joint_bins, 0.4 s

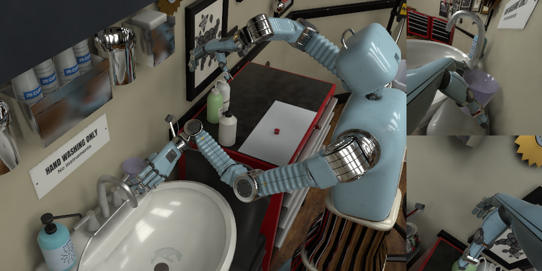R joints 105 48 -54 101 61 -98 70, 598 -14 311, 0 0 -100, 100 0 0, 108, tips 16 23 126, 25 155 127, 7 155 127, -11 156 122, -28 156 103. L joints 54 12 -13 65 -46 -96 141, 707 299 43, 80 21 -56, 25 -97 0, 95, tips 16 -32 127, 25 -145 127, 6 -144 127, -11 -142 122, -28 -147 107. Torso joints 308. Camera 39 1053 988, 37 -69 -62, -87 -49 1

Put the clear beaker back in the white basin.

128 128 128 128 128 128 128 255 128 128 128 128 128 128 128 128 128 128 128 128 128 128 128 124 128 127 137 127 124 125 219 128 127 128 128 128 128 128 128 128 128 128 128 128 128 128 128
